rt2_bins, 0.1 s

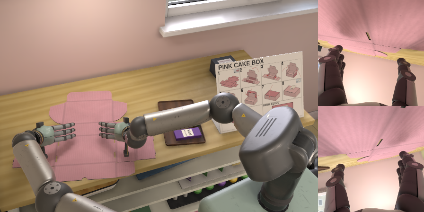R 749 102 907, 83 -5 -56, 16 98 15, 126, tips 0 -76 144, 23 74 146, 0 74 146, -23 74 146. L 845 345 908, 63 -53 -57, 54 82 -16, 126, tips 0 76 145, 23 -74 146, 0 -74 146, -23 -74 146. Base. Camera -191 449 1920, 65 -37 -67, -47 -88 3

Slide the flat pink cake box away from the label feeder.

0 127 128 123 128 128 128 0 128 128 128 128 128 128 128 128 128 128 128 128 127 128 123 128 128 128 0 128 128 128 128 128 128 128 128 128 128 128 128 128 128 128
